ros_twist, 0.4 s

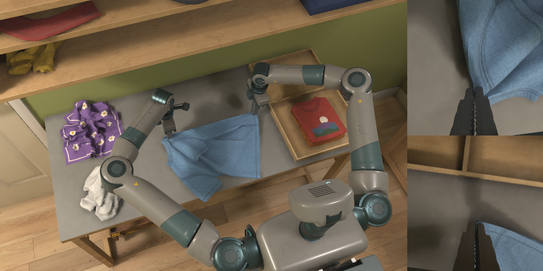R 665 -105 848, -1 0 -100, -100 0 1, 3. L 664 288 847, -2 0 -100, -100 0 2, 4. Base. Camera -106 368 2191, 47 -14 -87, -30 -95 -1

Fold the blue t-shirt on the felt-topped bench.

right_twist: {linear: {x: 0.118, y: 0.001, z: -0.054}, angular: {x: 0.00, y: 0.00, z: 0.00}}
right_gripper: {position: 0.005}
left_twist: {linear: {x: 0.121, y: -0.001, z: -0.053}, angular: {x: 0.00, y: 0.00, z: 0.00}}
left_gripper: {position: 0.002}
cmd_vel: {linear: {x: 0.000, y: 0.000}, angular: {z: 0.000}}
